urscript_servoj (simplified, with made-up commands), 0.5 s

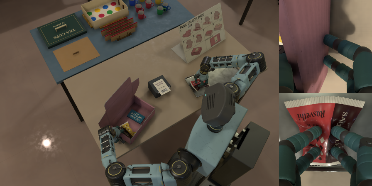R joints 81 101 -116 108 80 -56 -142, 293 -495 784, 0 0 -100, -88 47 0, 13, tips 19 -13 132, 19 16 132, -19 16 132, -19 -16 132. L joints 77 41 -106 79 104 -52 -59, 515 159 787, 1 -36 -93, -1 93 -36, 4, tips 18 4 128, 19 -17 129, -19 -17 129, -19 3 127. Torso joints 697. Base. Camera 43 522 2224, 33 -41 -85, -81 -59 -2
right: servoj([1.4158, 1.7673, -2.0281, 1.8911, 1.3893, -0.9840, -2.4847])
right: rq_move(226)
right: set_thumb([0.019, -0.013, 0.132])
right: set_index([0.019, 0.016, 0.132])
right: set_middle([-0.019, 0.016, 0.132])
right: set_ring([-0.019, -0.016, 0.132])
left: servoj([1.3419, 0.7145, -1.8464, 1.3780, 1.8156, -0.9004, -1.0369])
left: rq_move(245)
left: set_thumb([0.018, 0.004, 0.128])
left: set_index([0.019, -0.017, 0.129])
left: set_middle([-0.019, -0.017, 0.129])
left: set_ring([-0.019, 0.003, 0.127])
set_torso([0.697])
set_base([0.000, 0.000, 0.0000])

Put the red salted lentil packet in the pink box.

right: servoj([1.4159, 1.7645, -2.0291, 1.8885, 1.3910, -0.9835, -2.4849])
right: rq_move(255)
right: set_thumb([0.019, -0.003, 0.131])
right: set_index([0.019, 0.008, 0.131])
right: set_middle([-0.019, 0.007, 0.131])
right: set_ring([-0.019, -0.008, 0.131])
left: servoj([1.3346, 0.7123, -1.8436, 1.3711, 1.8223, -0.8968, -1.0458])
left: rq_move(255)
left: set_thumb([0.018, -0.007, 0.122])
left: set_index([0.019, 0.005, 0.119])
left: set_middle([-0.019, 0.005, 0.119])
left: set_ring([-0.019, -0.015, 0.117])
set_base([0.000, 0.000, -0.0001])
